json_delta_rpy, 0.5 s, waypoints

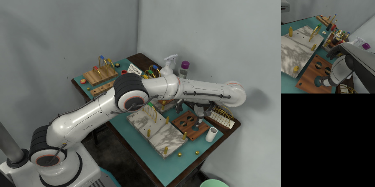R 668 -183 65, 0 1 -100, 6 100 1, 94, tips 21 9 177, 34 124 178, 9 124 177, -14 57 93, -30 55 84. Base. Camera 44 -465 808, 51 52 -69, 75 -66 5

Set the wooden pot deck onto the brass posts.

{"arm": {"position": {"x": 0.1, "y": 1.0, "z": -7.9}, "rotation": {"roll": 0.5, "pitch": -0.5, "yaw": 0.0}, "thumb": {"thumb_x": 0.0, "thumb_y": -0.3, "thumb_z": 0.0}, "index": {"index_x": 0.0, "index_y": 0.2, "index_z": 0.0}, "middle": {"middle_x": 0.0, "middle_y": 0.2, "middle_z": 0.0}, "little": {"little_x": 0.3, "little_y": 0.1, "little_z": 0.0}}}
